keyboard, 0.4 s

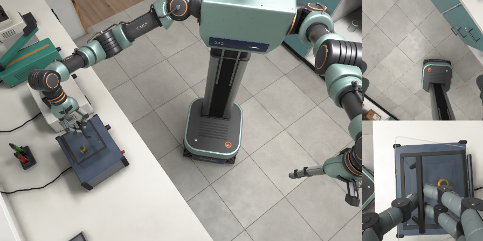R -384 942 418, 22 93 -30, -81 1 -58, 0, tips 0 -11 144, 12 7 146, -12 2 144. L 370 709 166, 0 100 1, -99 0 16, 126, tips 0 75 145, 12 -74 147, -12 -74 147. Camera 1213, 0 90 43, 100 0 0

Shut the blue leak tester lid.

R> d16 f35 w11 i2 l2 thumb 0 0 1 middle 0 -1 0
